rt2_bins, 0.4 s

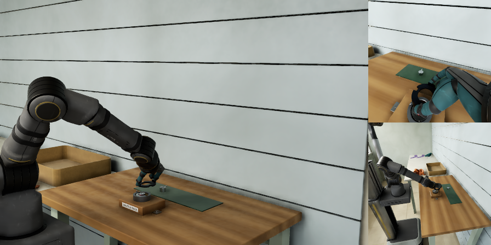R 457 -86 87, 5 60 -80, 100 -9 0, 38, tips 12 5 105, 12 72 105, 5 38 52. Base. Camera -426 -1062 488, 73 67 -16, 68 -74 0

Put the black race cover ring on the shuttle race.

0 119 129 119 130 128 160 184 128 128 128 128 128 128 128 128 128 128 128 128
